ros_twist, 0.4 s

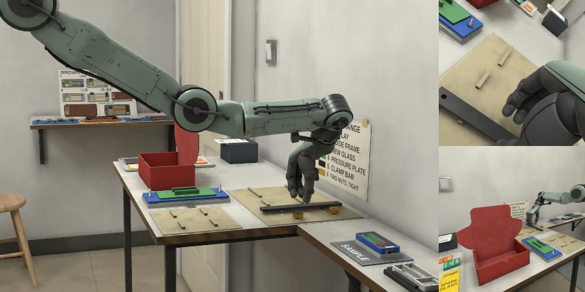R 741 62 889, 0 0 -100, 0 100 0, 33, tips 19 30 148, 31 82 150, 8 82 149, -13 49 80. Camera 92 -1307 1288, 29 94 -18, 96 -29 1

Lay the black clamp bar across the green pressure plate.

twist: {linear: {x: -0.002, y: -0.001, z: -0.018}, angular: {x: 0.00, y: 0.00, z: 0.00}}
gripper: {position: 0.033}
thumb: {thumb_x: 0.000, thumb_y: 0.000, thumb_z: 0.000}
index: {index_x: 0.000, index_y: 0.000, index_z: 0.000}
middle: {middle_x: 0.000, middle_y: 0.000, middle_z: 0.000}
ring: {ring_x: 0.000, ring_y: 0.000, ring_z: 0.000}
